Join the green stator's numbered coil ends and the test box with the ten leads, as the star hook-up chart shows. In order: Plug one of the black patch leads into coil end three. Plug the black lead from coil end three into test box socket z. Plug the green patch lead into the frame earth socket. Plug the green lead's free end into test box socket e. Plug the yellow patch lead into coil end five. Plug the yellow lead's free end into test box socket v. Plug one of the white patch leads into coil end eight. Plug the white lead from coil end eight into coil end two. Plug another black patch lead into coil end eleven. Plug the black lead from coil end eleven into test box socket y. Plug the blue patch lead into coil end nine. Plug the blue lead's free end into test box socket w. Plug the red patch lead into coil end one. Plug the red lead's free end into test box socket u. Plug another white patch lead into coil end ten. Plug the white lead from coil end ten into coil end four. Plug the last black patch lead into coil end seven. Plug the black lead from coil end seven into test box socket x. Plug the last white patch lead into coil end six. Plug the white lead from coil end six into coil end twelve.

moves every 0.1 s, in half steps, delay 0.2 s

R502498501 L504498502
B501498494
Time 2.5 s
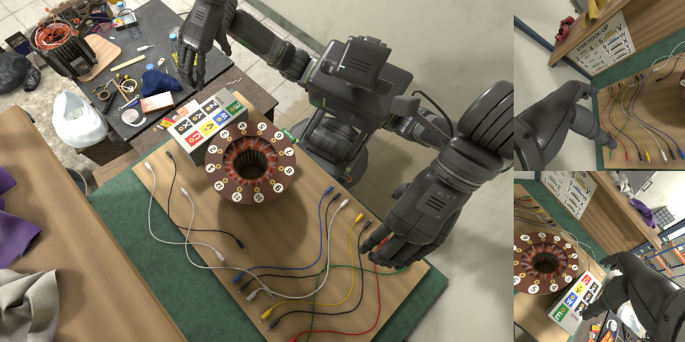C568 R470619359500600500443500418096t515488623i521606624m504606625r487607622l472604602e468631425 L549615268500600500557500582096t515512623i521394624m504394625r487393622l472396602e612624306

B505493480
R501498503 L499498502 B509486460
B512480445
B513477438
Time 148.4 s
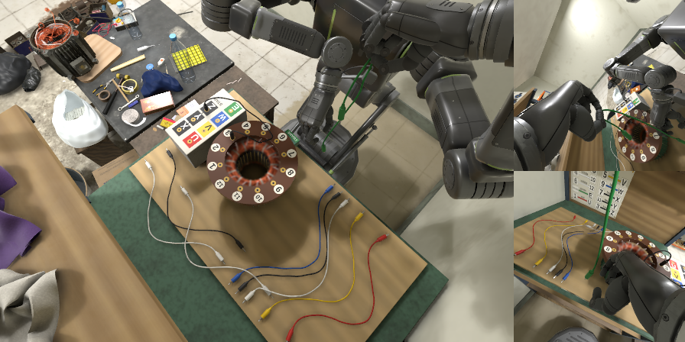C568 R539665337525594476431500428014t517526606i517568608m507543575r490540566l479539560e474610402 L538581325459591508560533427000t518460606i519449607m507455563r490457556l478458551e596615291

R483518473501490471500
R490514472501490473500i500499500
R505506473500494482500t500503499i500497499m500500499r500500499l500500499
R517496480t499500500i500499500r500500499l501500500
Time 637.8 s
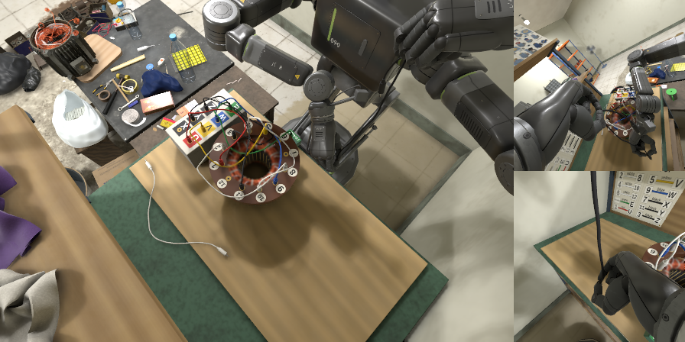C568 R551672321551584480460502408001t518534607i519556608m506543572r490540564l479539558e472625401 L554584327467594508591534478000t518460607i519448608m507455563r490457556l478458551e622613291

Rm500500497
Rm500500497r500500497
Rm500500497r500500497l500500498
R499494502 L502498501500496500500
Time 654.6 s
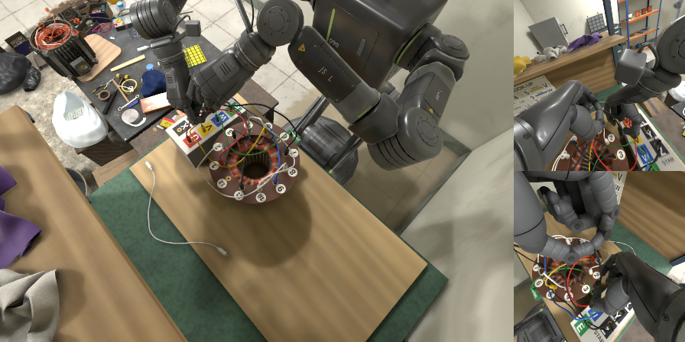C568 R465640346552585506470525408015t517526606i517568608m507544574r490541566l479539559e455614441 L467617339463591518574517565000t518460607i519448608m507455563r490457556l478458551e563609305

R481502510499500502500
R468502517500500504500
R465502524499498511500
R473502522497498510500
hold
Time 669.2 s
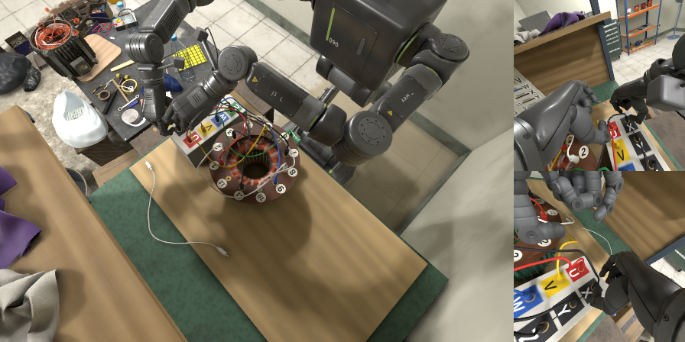C568 R433670353526596495470504405012t518528607i518566608m506543574r490540565l478540558e453630452 L447644344463591517573518565025t517481606i516425607m506457574r490460566l478461559e550624313

R493420530l500499501e502466517 L517468484
R493428544e503466529 L507486495
R495440545e503476529
R498454535
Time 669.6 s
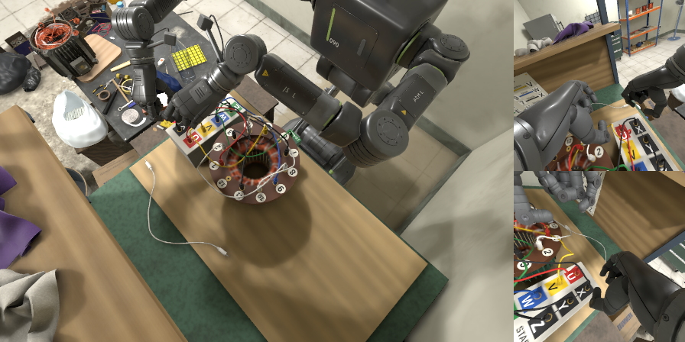C568 R431655358526596495469503405014t518527607i517567608m506543574r490540566l479539559e453624454 L451635340463591517574518565025t517481606i516425607m506457574r490460566l478461559e554618310

R501474519
hold
hold
R503496499
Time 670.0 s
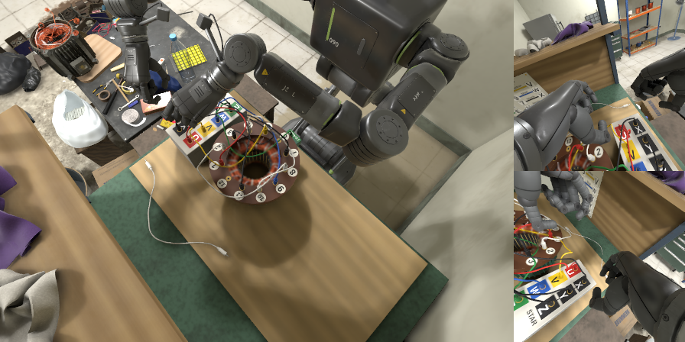C568 R430647364526596495469503405014t518527607i517567608m506543574r490540566l478539560e453620459 L451635340463591517574518565025t517481606i516425607m506457574r490460566l478461559e554618310

R506496501 L506498497
R529490504498502499500 L525498479501500498500t500497499i501503499m500500499
R556486509496502498500 L547498454501498498500t500499500i500502500m501500500
R586480513496502495500 L566498431504496497500t500498500i500503500
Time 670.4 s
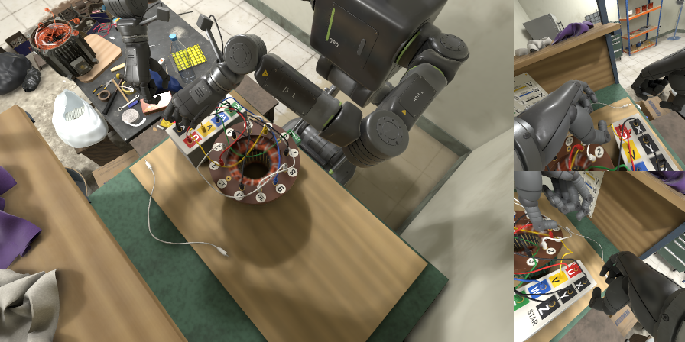C568 R432647364526596495469503405014t518527607i517567608m506543574r490540566l478539560e453620460 L452635339464592517574517565024t517480606i516426607m506457574r490460566l478461559e555618309

R600478516496504495500 L577500418504496497500t500493499i501507498m500500497r500500497l501500498e575510447
R607478515496504495500e507490542 L581500414505496496500t500498500i500502500m499500500r500500501l501500500e583506449
R608480514497504494500 L581500414503498495500t500497499i500504499m500500499r500500499l501500499
R610482510497504494500 L580500416503498495500t500501501i499499502m500500502r500500502l500500501
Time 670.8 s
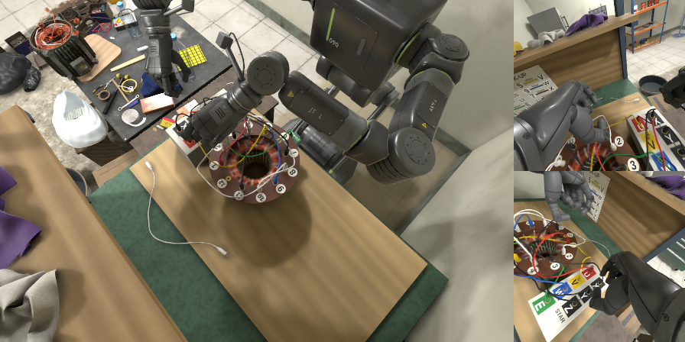C568 R448644367528595491467501406014t518527607i517567608m506543574r490540566l478539560e454620467 L465635325464592518572515568017t517476606i517431606m506457573r490460564l479461559e566620301

R609486507497506496500 L581502414503496495500t500499500i500502500m500500501r500499500
R610490501499506497500 L580502413502496496500t501494499i501507498m500500498r500499498l500500499
R610494497499506497500 L576504411502496496500t501500500i500501500m500500501r500500501l500500501e579508478
R610496492499506497500e500474478 L570516410503496495500t501496500i501503500m500500499r500500499l500500499e576510484
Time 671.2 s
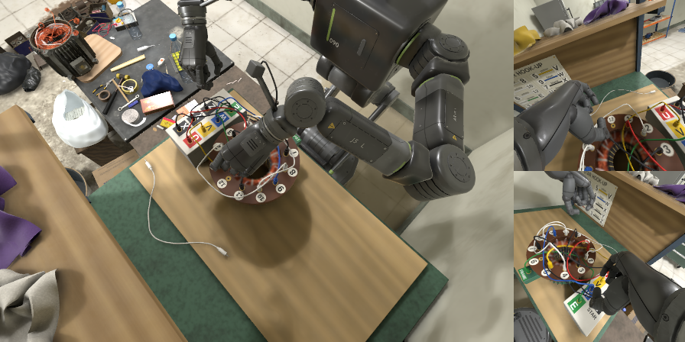C568 R469641369531594488463500407014t518527607i517567608m506543574r490540566l478539560e455618472 L481635308467593519571511570015t517475606i517432607m506457574r490460565l479461559e583623293

R611500491499506497500 L564524405503496495500t500502501i499497502m500500502r500500502l500500501e572514488
R608502487500508500500 L549540406505496496500r500500501
R607504486500508500500 L534552405503496495500
R606508483501508498500 L519566408503496495500i500499500
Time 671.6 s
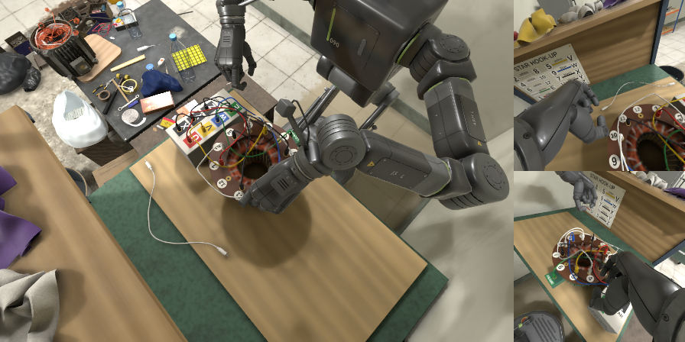C568 R492641367531594486459500409014t518527607i517567608m506543574r490540566l478539560e455613468 L495639289469593520569508572012t517473606i518434607m506457573r490459565l478461559e599625289

R606514479499506497500 L507572413502494496500
R602524474500506500500 L497578419502494496500
R596532467500504500500e519470390 L490580425502496496500
R588540461500504500500e526478385 L480584431502496496500
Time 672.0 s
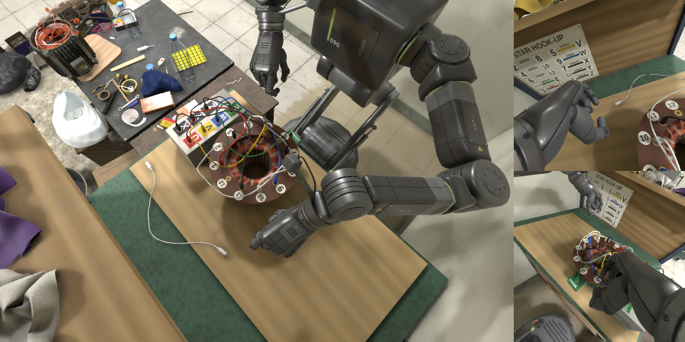C568 R513643363530594485455500411014t518527607i517567608m506543574r490540566l478539560e456606453 L498654270472593521567504574014t517474606i517433608m506457574r490460566l478461560e604631288

R579548453e532496383 L470586441502496496500
R570558449e533516386 L452588459
R560564446498502499500e537524395 L438586476
R556568446 L426582499498498499500
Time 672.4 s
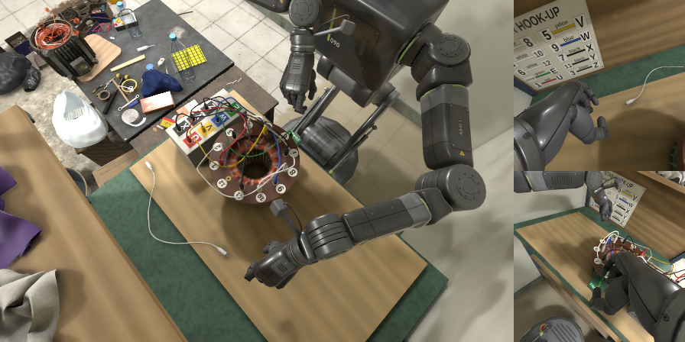C568 R531653353530594484453500412014t518527607i517567608m506543574r490540566l478539560e461602430 L493672256474594523566500575014t517474606i517433608m506457574r490460566l478461560e597637290

R554564445 L417572515
R546556452 L425558522
R535542464 L442544519
R521524482 L466522514
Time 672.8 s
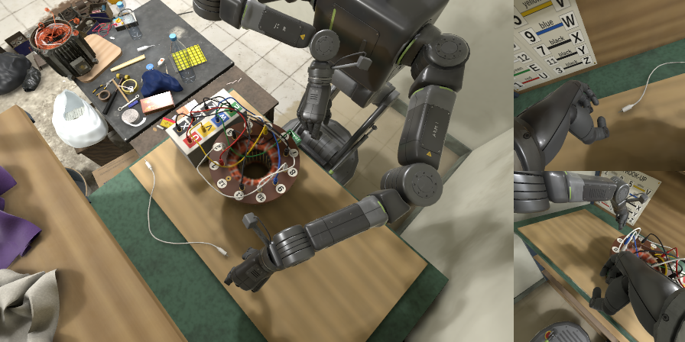C568 R543668340530594484452500412014t518527607i517567608m506543574r490540566l478539560e471610406 L477690256474594523565499576014t517474606i517433608m506457574r490460566l478461560e577645296

L486506509
hold
hold
hold
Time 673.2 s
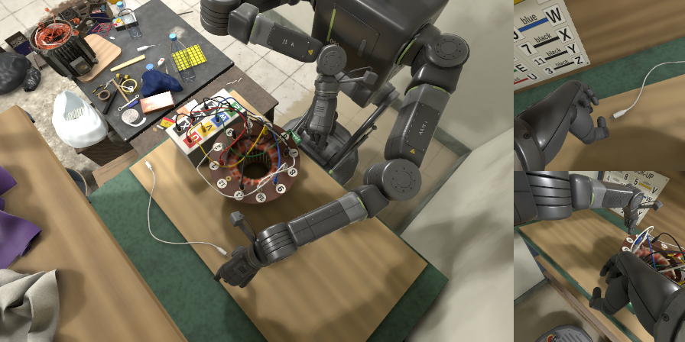C568 R546671338530594484452500412014t518527607i517567608m506543574r490540566l478539560e473613402 L473693257474594522565500576014t517474606i517433608m506457574r490460566l478461560e573646298

hold
R496498503
R495502504 L497496505
hold
hold
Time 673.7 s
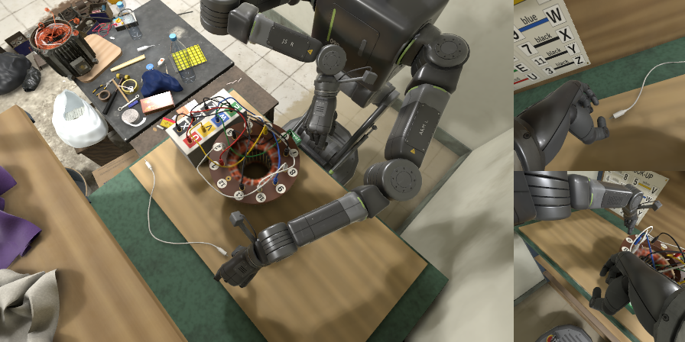C568 R546671338530594483452500412014t518527607i517567608m506543574r490540566l478539560e473613402 L473693257474594522565500576014t517474606i517433608m506457574r490460566l478461560e573646298

hold
L487520516
L473542531500498500500t500497499i500503499m500500499r500500499l500500499e475514518
R498498504 L471556534t500499500i500501500m500499500r499500500l500501500e471518521
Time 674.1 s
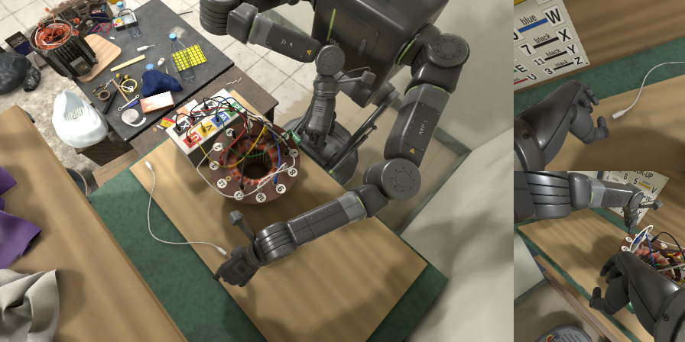C568 R545671338530594483452500412014t518527607i517567608m506543574r490540566l478539560e473613402 L471694258474594522565500576014t517474606i517433608m506457574r490460566l478461560e572647299

L478546525500498500500
L489540517500498500500m500500501
L495530509l501500500
L500516504r501500500
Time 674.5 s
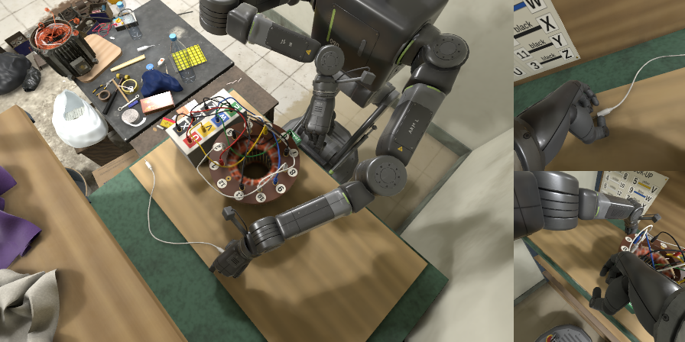C568 R545671338530594483452500412014t518527607i517567608m506543574r490540566l478539560e472613403 L466705263474594522564499577013t517473606i517434608m506456574r489460566l478461560e567651303

hold
hold
Lt500498500i500503500
Lt500496500i500505500
Lt500496501
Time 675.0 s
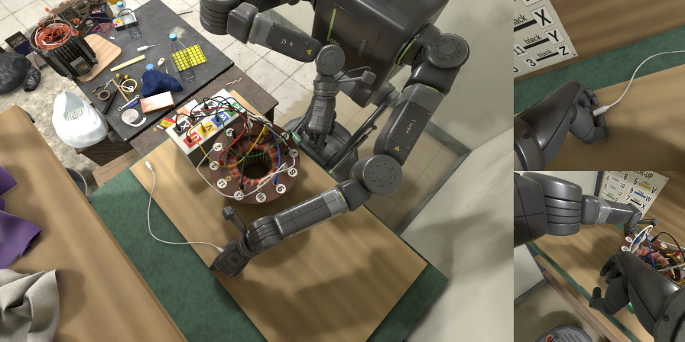C568 R545671338530594483452500412014t518527607i517567608m506543574r490540566l478539560e473613403 L466707263473594522564500577012t517473606i517433607m506457575r490460566l479461559e566651304

Lt500496501i500505501
Li500505501
Li501505500
Lt500498500i501505500
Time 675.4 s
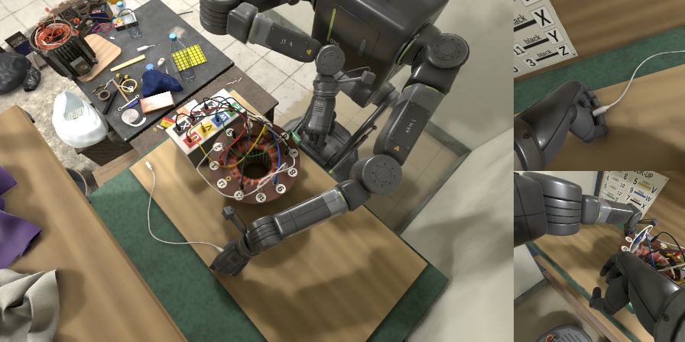C568 R545671338530594483452500412014t518527607i517567608m506543574r490540566l478539560e472613403 L466707263474594522564500577007t517469606i518438608m506457575r490460566l479461559e566651304

Lt500497500i501505500
Lt500498500i499500500
Lt500499499i500502499m500500499
Lt500497498i500504497m500500497r500500497l500499498
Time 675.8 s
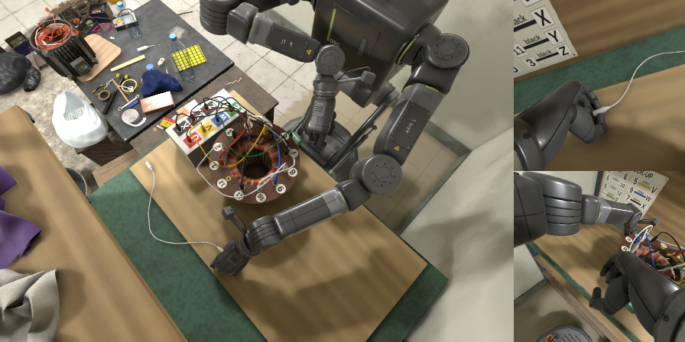C568 R545671338530594483452500412014t518527607i517567608m506543574r490540566l478539560e472613403 L466707263473594522564500577002t518467606i519443608m506457575r490460566l479461559e566651304

Lt500495498i501506497l501500497
Lm500500497
Lt500495498i501506498m500500497r500500497l501500497
Lm500500497
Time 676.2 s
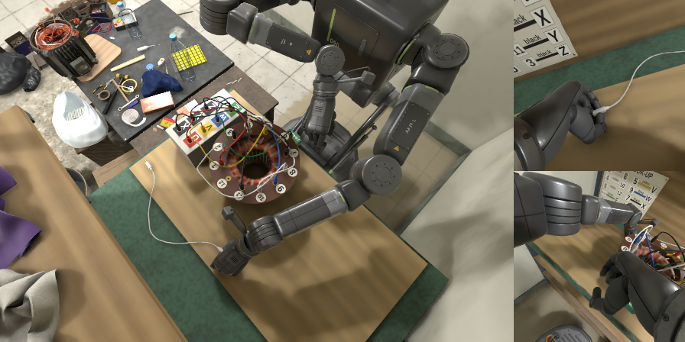C568 R545671338530594483452500412014t518527607i517567608m506543574r490540566l478539560e472613403 L466707263473594522564500577001t518466606i519444607m506457572r491460564l479461558e566652304

Lm500500497r499500497l500500498
Li501506497m500500497r499500497l500500498
L504498502
L508484497m500500497r500499497l500499498
